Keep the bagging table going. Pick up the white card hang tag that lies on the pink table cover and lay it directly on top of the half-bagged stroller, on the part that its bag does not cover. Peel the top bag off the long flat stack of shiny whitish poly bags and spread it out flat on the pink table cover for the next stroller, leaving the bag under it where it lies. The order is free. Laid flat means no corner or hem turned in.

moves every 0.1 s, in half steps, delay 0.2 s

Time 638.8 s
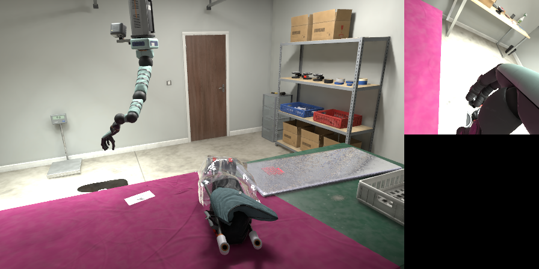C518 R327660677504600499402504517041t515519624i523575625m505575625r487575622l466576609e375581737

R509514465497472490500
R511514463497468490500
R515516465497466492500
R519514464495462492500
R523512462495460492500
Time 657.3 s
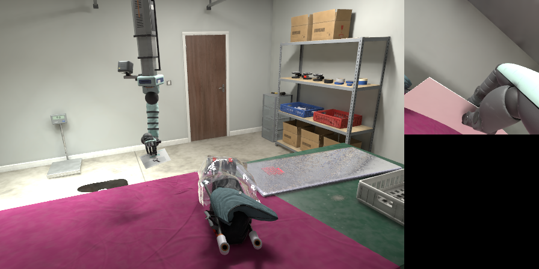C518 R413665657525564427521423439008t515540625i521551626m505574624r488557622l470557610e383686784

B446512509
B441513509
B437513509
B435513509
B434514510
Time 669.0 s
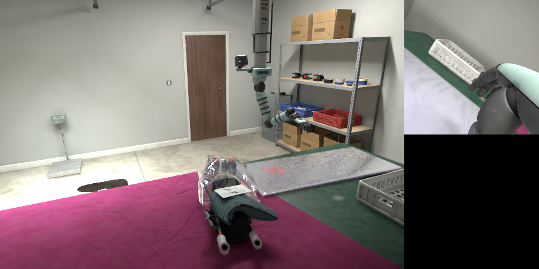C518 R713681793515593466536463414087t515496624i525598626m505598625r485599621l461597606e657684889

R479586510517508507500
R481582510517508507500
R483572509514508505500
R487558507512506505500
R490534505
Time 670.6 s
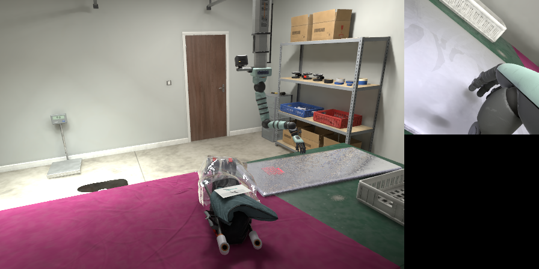C518 R705725794502600492527492404087t515496624i525598626m505598625r485599621l461597606e652686891

R500526498
R500520502
R500516500
R500514500
R500510500
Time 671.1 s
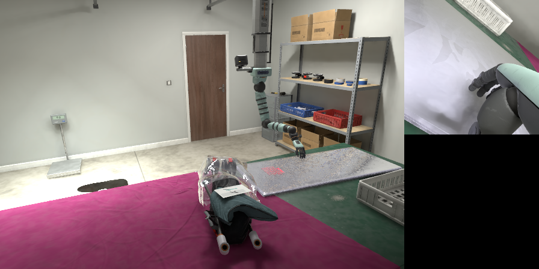C518 R705734793501600494527494404087t515496624i525598626m505598625r485599621l461597606e651686891

hold
hold
hold
R498506500t500503500i500499500m500498500r500498500l500501500
Rt500506500i500495500m500494500r501494500l500499501
R500506498t500506500l501498501
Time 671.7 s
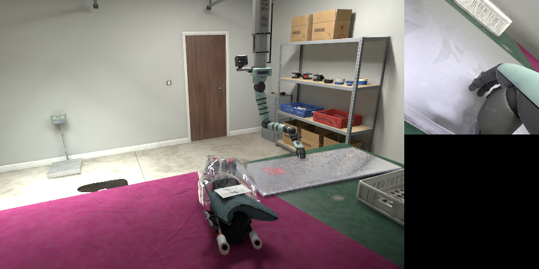C518 R706735793502600493527492404087t515496624i525598625m505598625r485599621l461597606e651686891

R500506498t500506500i500495500m500494501r501494500l501496502
R500506498t500506500i499494500m500494501r501494500
Rt500507500l501497501
R498508500t500507500i499494500m500495500r500495500l501496502
R498508500t500507500i499494500m500495500r500495500
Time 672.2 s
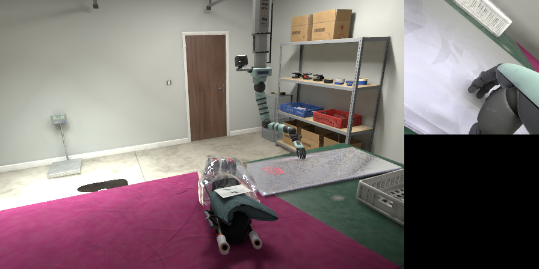C518 R706735792502600493527492404076t515501624i525592625m505593625r485590621l462593608e652685890

R498508498t500507500i499494500m500495500r500495500l501496501
R498508498t500507501i499494501m500495501r500495500l501496501
R498508500t500507501i499494501m500495501r500495500l501496500
R498508500i499494500m500495500r500495500l500499499
R498510500i500496500m500495500r500495500l500501499
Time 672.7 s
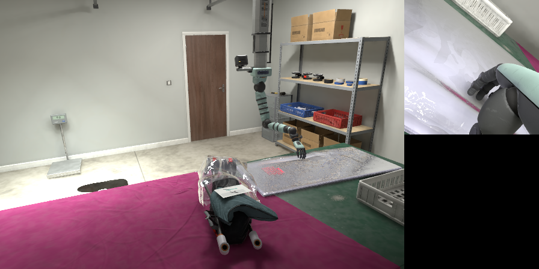C518 R706734791502600493527493404068t515505624i524587625m505589625r486583621l464584611e652685889

R498510500t501500500m500495500r500495500l499503498
R498510500i500495500m500495500r500495500l499503498
R498510498r500495500l499503498
Rt500501500i500495500m500495500r500495500l498508498
R498510500i500495500m500495500r500495500
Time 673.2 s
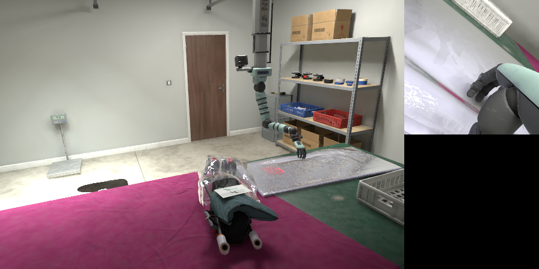C518 R707734790502600493527492404065t515504624i524583625m505585625r487575621l465580611e652685888

R498510500r500495500
R498508500i500495500m500495500r500495500
R498508500t501503500i500495500r500495500
R498508498m500495500r500495500
Ri500495500r500495500
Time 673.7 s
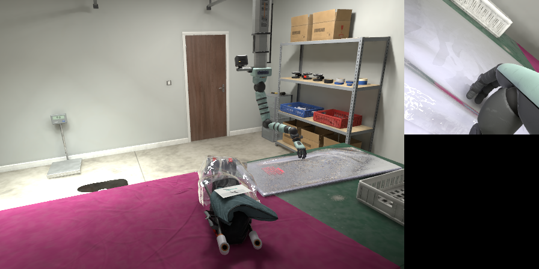C518 R707734789502600493527493404064t514501624i523579625m505581625r487567621l463588609e653684887

R498508500i500495500m500496500r500495500
R498508498i500495500m500495500r500495500
Ri499495500r500495500
R498506500i499495500m500495501r500495500
R498506498i499494499m500495500r500495500
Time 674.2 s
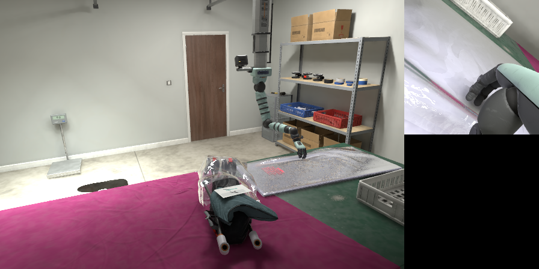C518 R707734787502600493527493404059t515501624i523575626m505576625r488560622l463588609e653684886

Ri499494500m500495500r501494500
R498506498i499494500m500494500r501494500
Rr501493499
R498506500i499493500m500495500r500499499
Ri499493499m500494499
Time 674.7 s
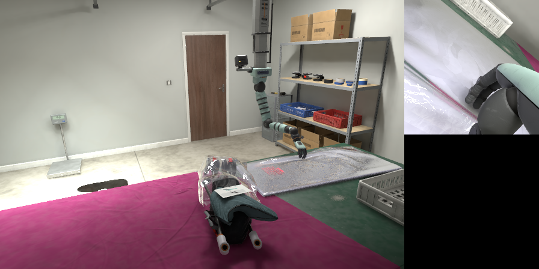C518 R708734786502600493527493404054t515501624i523570626m505570626r489556623l463588609e654684885

R496506502i499492499
R496506502i500496499m500495500
Rm500495500
R498504502
Rt500504501m500499500r500503500
R498504502t500518500i499492498m500496498r500502500
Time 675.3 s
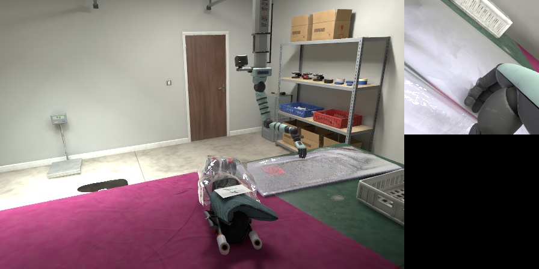C518 R707733786502600493527493404048t515501624i522566626m505563625r488555622l463588609e654684885

Rt501532498i499486496m500493497l500499500
Rt502542493i499482493m500490495r500498499l500498500
R498502502t503539491i498481493m500489496r500494498
Rt504535490i498480493m500487497
Rt504531490m500488498
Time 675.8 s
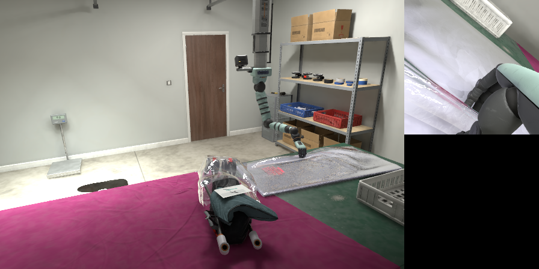C518 R708733786502600493527493404029t514514625i522559624m505559624r488559622l464585610e654683885

Rt504531491i499483495m500489498
Rt504533489i498482494m500488497r500498499
Rt505534488i498481493m500487496
R496510506t505536488i498480493m500486496r500499500
Ri498479492m500485495
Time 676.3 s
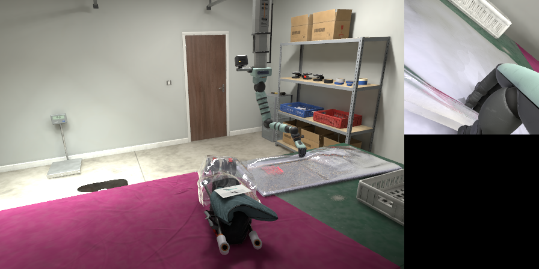C518 R708732786502600493526493404016t514521624i521551624m505553624r489553620l464583611e654683885

Rt505537487i498478490
Rt505540486m500486493r500499500
hold
Rr500499500
Rr500499500
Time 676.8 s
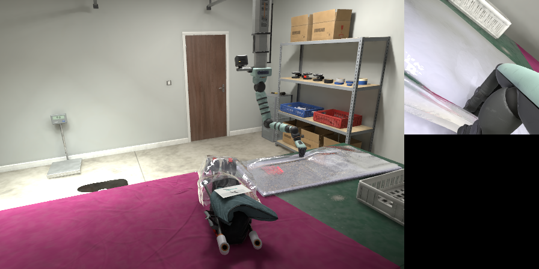C518 R708731785502600493526493404013t514520624i520547625m505549626r489552620l464583611e655683885

hold
Rr500499500
Rr500499500
hold
Rr500499500
Rr500499500
R493514515
R492512521r500499500
R492510525t505541485
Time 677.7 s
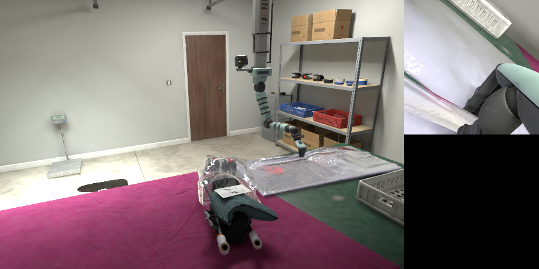C518 R708731786502600493526493404013t514520624i520548625m505549626r489550620l464583611e655683885

R492506525r500499500
R494500521r500498499
R495492514
R498476506
R500458498498500500500
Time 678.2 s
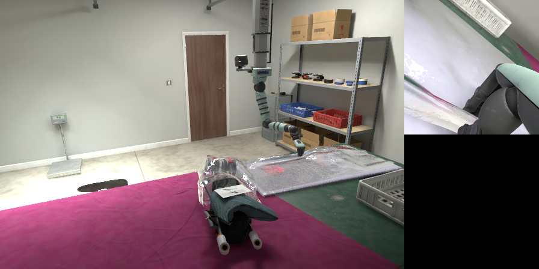C518 R706731790502600494527494404013t513520624i520547625m505549626r489549620l464583611e653685888

R503438488492500497500
R506424479486500495500
R508418473482500495500
R509416467477500494500
R509416465473500494500
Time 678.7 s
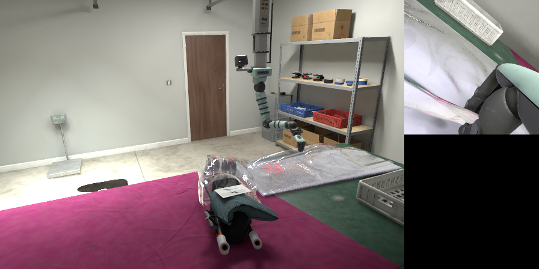C518 R707718788504599488526487404011t513522624i520547625m505549626r489549620l464584611e654684887

R509418465473500494500
R511420465475500492500
R508434469477500494500
R503464484
R502490498
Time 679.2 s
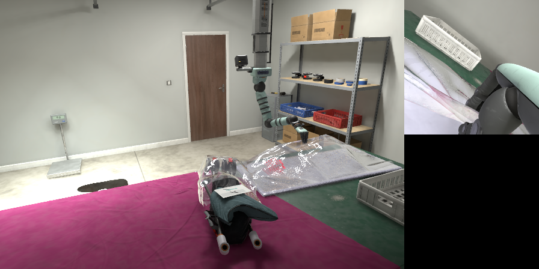C518 R710694778510594466525465410010t513523624i521549625m505549627r489549620l464584611e657683884

hold
hold
R500502500498500500500
hold
hold
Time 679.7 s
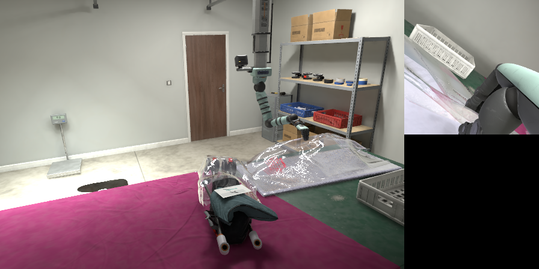C518 R710689776511592461525460412010t514524624i521549625m505549627r489550620l464584611e658682883

hold
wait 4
R505470482490500497500
R509438463481500493500
R514420453479500494500
R514414451477500494500
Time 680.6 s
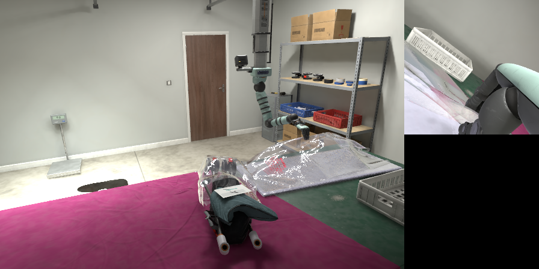C518 R711685773512589457524455414010t514524624i521549625m505549627r489550620l464585610e658682883

R512412453475500494500r500498499
R511412457477500494500
R511410461477500494500
R511406463477500494500
R509406465477500494500
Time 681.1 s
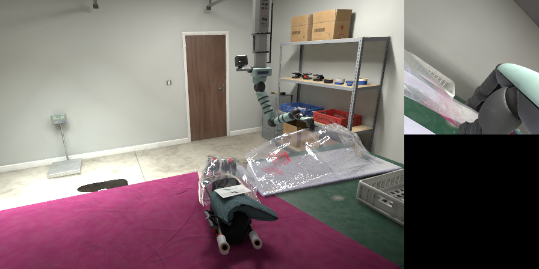C518 R715661760517578440521438425010t514524624i521549625m505550627r489550621l464585610e663677874

R509406465477500494500
R508406469479500494500
R508404475480500496500
R505402484480500496500
R503402490482500495500
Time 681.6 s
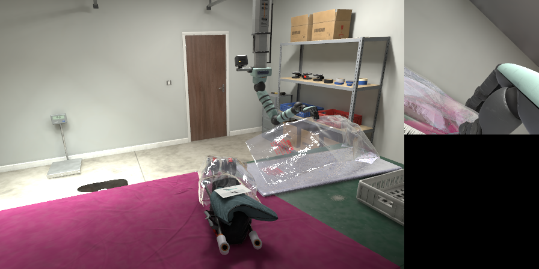C518 R717634750521564426517423438010t514524624i521549625m505549627r489549620l464585610e668670864

R502402496484500495500
R500398498484500495500
R500398500482500495500
R500398500482500495500
R500400502484500495500
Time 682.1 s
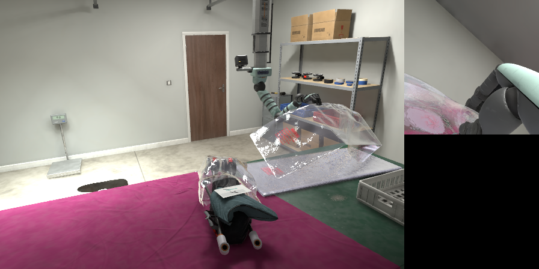C518 R718606748523551417513414451010t513524624i521549625m505549627r489550620l464585610e673661856

R500400500484500495500
R500400500484500495500
R498400500484500495500
R500400500484500495500
R500400500482500495500
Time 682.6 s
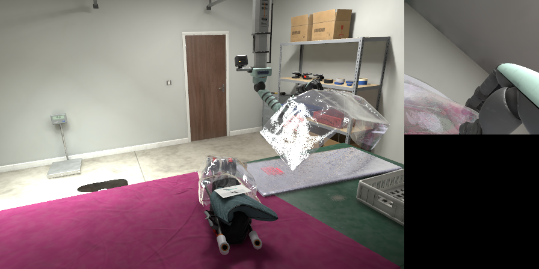C518 R718577748524537410510407465010t513524624i521549625m505549627r489550620l464585610e678650848

R500400500482498495500
R500400500484498495500
R500408500486500495500
R500422500486500495500
R500454500
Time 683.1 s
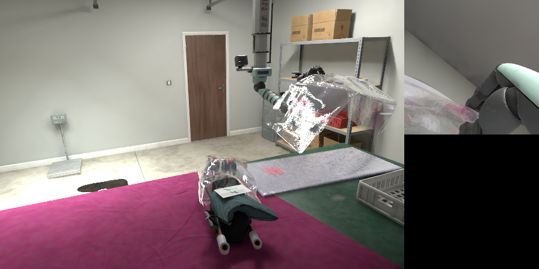C518 R718549747526522406506402479009t513525624i521549625m505549627r489550621l464585610e682636840

hold
R500500502498500500500
hold
hold
hold
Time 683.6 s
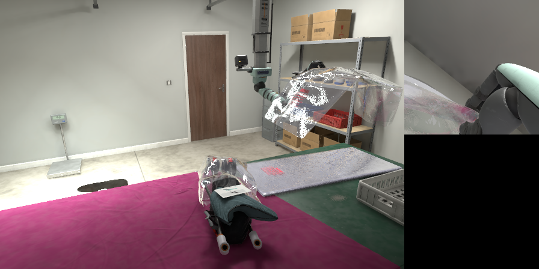C518 R718541747526517405505401483009t513525624i521549625m505549627r489550621l464585610e683629837

hold
hold
hold
hold
hold
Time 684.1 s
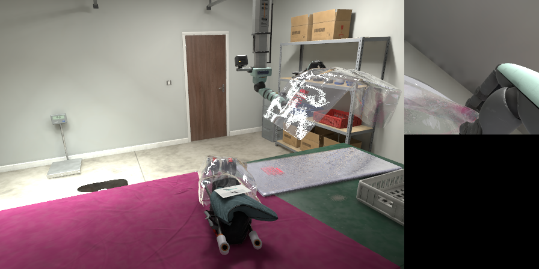C518 R718541747526517405505401483009t513525624i521549625m505549627r489550621l464585610e683630837

hold
B501502499
B503505498
R500500498 B505508497
B507511496
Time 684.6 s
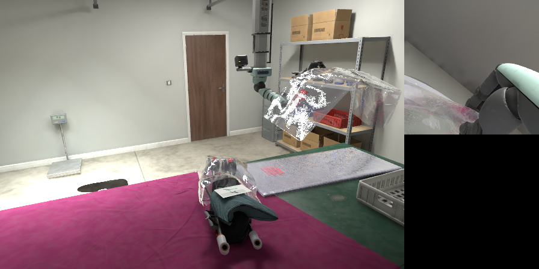C518 R717541747526517405505402483009t513525624i521549625m505549627r489550621l464585610e683630837

B509514495
B511518494
B513521493
B515524491
B517527490
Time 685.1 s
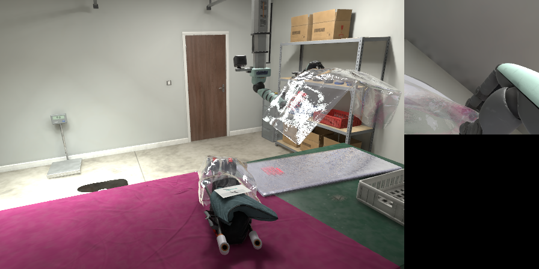C518 R710541737524517405504402483009t513525624i521549625m505549627r489550621l464585610e678630829

B519530489
B520532488
B522535487
B524538487
B525540486
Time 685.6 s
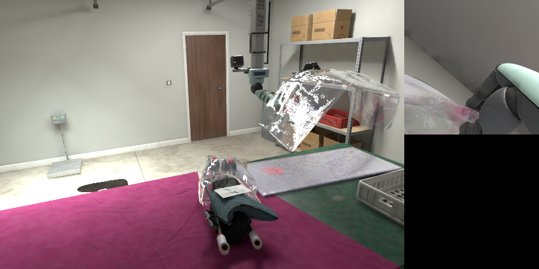C518 R695541717520517404504402483009t513525624i521549625m505549627r489550621l464585610e667630811

B527542484
B529545483
B530548483
B531550482
B533551481
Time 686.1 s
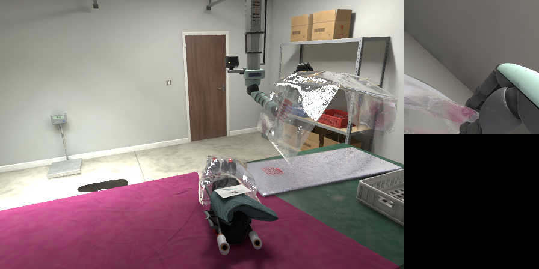C518 R670541688515517403503401483009t513525624i521549625m505549627r489550621l464585610e649630785

B534553481
B535554480
B536556479
B537558479
B537559479
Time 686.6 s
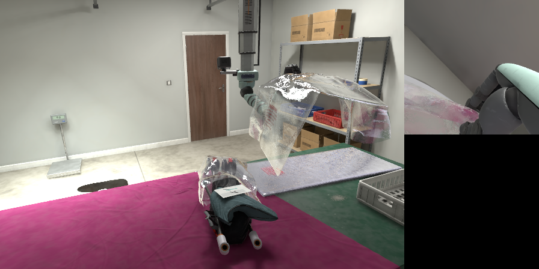C518 R638541655507517402501401483009t512525624i521549625m505549627r489550621l464585610e624630754

B538560478
B539560478
B540561478
B540562478
B540563477
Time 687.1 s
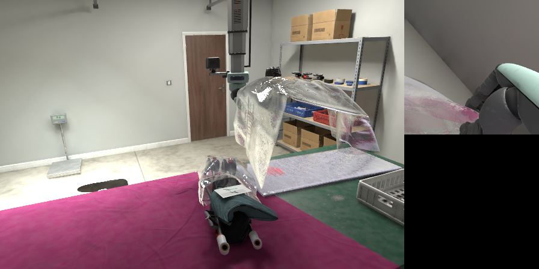C518 R598541621499517401500401483009t512525624i521548625m505549627r489551621l464585610e593630720

B540562477
B540562477
B540562477
B540562477
B540562477
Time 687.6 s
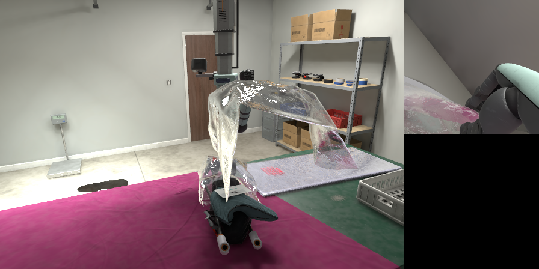C518 R554541589490517402498401483009t512525624i521548625m505549627r489551621l464585610e557630688

B539562478
B539561478
B538559478
B538558479
B537557479
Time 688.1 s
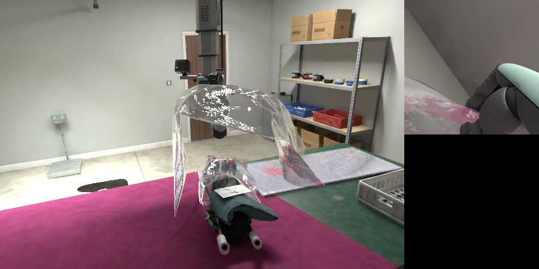C518 R507541561482517403497401483009t512525624i520548625m505549627r489551621l464585610e519630660

B536556480
B534554480
B533553481
B532551481
B531549482
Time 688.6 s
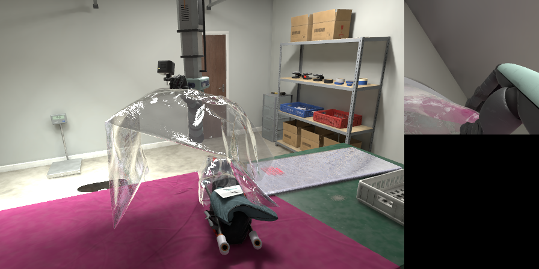C518 R463541540474517405496401483009t512525624i520548625m505549627r489551621l464585610e482630637

B530546483
B529544484
B527542485
B525540486
B523537486
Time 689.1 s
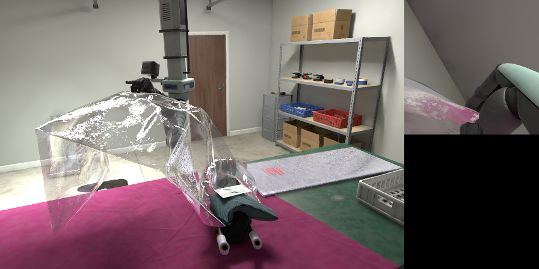C518 R424541524468517407495401484009t512525624i520548625m505549627r489551621l464585610e449630620

B521534487
B520532489
B518529490
B516526490
B514523491
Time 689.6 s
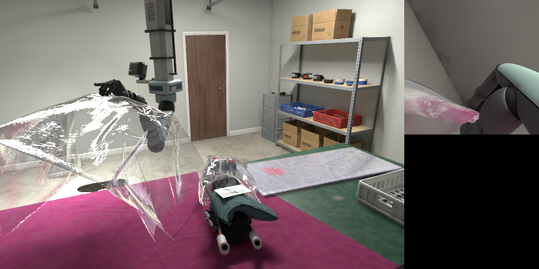C518 R395541514463517409494401484009t511525624i520548625m505549627r489551621l464585610e424630608

B513520493
B511517494
B508513495
B506510496
B504507498
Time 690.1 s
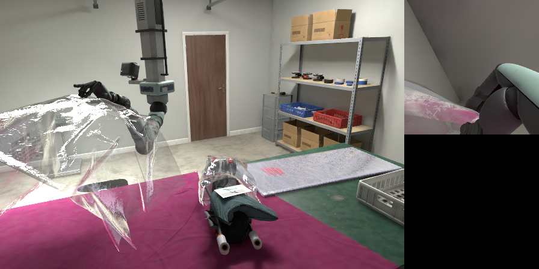C518 R378541509461517410494401484009t511525624i520548625m505549627r489551621l464585610e408630602

B503504499
hold
hold
hold
hold
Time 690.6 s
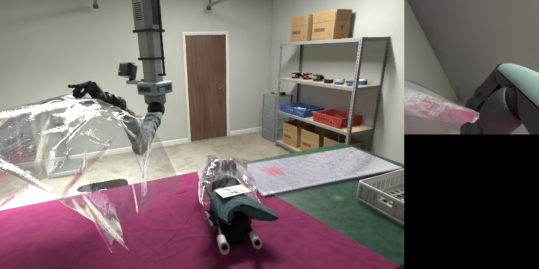C518 R374541508460517410493401484009t511525624i520548625m505549627r489551621l464585610e404630600

hold
R500500500
hold
hold
hold
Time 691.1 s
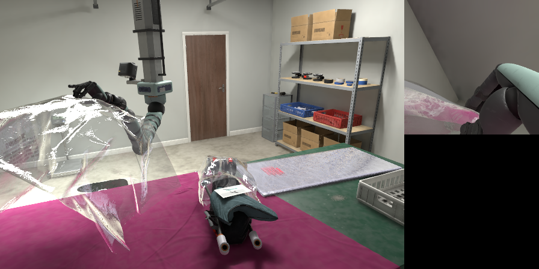C518 R374541508460517410493401484009t511525624i520548625m505549627r489551621l464585610e404630600

hold
R476528504504500498500
R452558508508498497500
R439576511512496497500
R437578511512496495500
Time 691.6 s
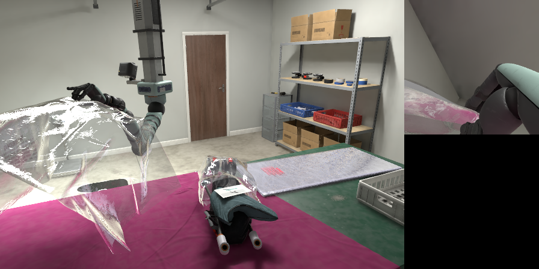C518 R371545509460519410492402482009t511525624i520548625m505549627r489551621l464585610e403631601

R435580511512496495500
R435582511514496495500
R435582509514498495500
R435580509514498495500
R435580511512496495500
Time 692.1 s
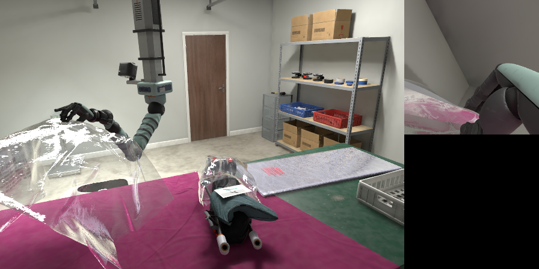C518 R353568512465532412489405470009t511525624i520548625m505549627r489551621l464585610e389643610

R435580511512496495500
R437580509514496495500
R435578509514496495500
R435580511512496495500
R437580511512496495500
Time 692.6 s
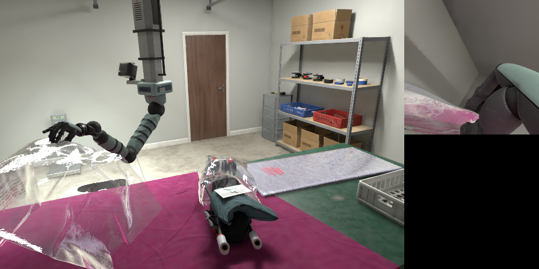C518 R335591514469544416486410458009t512525624i520548625m505549626r489551621l464585610e377651621

R437580509514498495500
R435578509512498495500
R435580509512496495500
R435582511514496495500t507537486
R441582511514496495500
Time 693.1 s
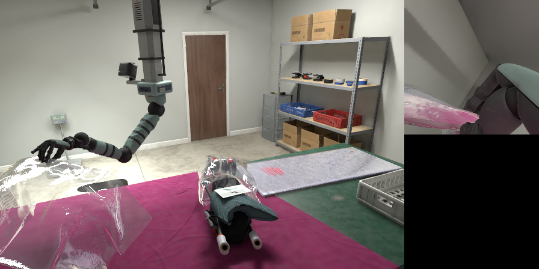C518 R317614517474555421484416448008t511525624i520547625m505549626r489550621l464585610e368654630

R449586510514498495500
R461592513516498495500
R475598514518498495500
R489602515518500495500
R499602514518500495500
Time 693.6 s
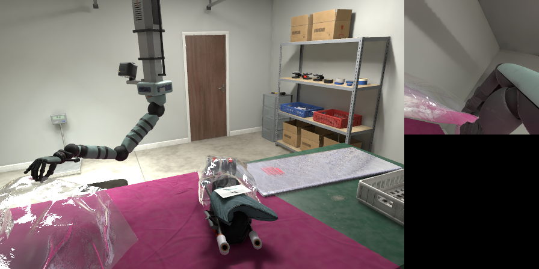C518 R303638521479567428482425436008t512525624i520547624m505548626r489549620l464585610e361653635

R503600518520500494500
R504598520520500494500
R508598523522500494500
R510600527522500494500
R511596533522500494500
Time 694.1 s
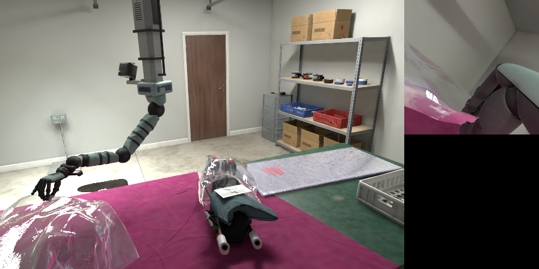C518 R303667526483579441478439424008t512525624i520547624m505548626r489548620l464585610e363658639

R511594537524500494500
R511592539524500494500
R511592541524500494500t506538485
R513590543524500494500
R513586543524500494500
